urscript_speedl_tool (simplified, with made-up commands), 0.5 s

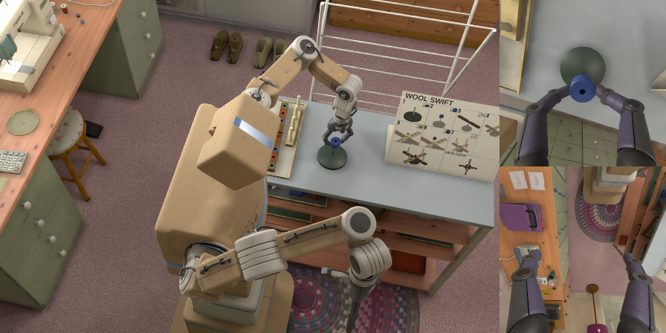R 246 1238 416, 3 100 -1, 23 0 97, 126, tips 0 -74 146, 0 74 147. L 329 1678 1176, 0 100 0, 98 0 21, 32, tips 0 24 145, 0 -24 146. Base. Camera 1793, 0 84 54, 100 0 0

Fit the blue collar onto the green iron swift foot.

right: speedl(in_tool([0.000, 0.000, 0.000, 0.00, 0.00, 0.00]), a=5)
right: rq_move(0)
right: set_thumb([0.000, 0.000, 0.000])
right: set_index([0.000, 0.000, 0.000])
left: speedl(in_tool([0.001, 0.000, 0.024, 0.00, 0.00, 0.00]), a=5)
left: rq_move(219)
left: set_thumb([0.000, 0.000, 0.000])
left: set_index([0.000, 0.000, 0.000])
set_base([0.000, 0.000, 0.000])
